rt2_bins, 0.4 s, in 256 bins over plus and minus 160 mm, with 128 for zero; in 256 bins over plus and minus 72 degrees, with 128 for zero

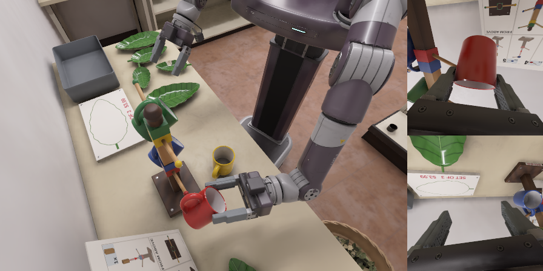R 451 -218 231, 71 -1 -70, 1 100 0, 94. L 684 181 187, 79 -61 3, 60 78 20, 71. Base. Camera 813 278 694, -41 -39 -82, -66 76 -2

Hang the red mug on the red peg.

0 128 128 128 128 128 128 0 122 104 117 127 127 127 89 128 128 128
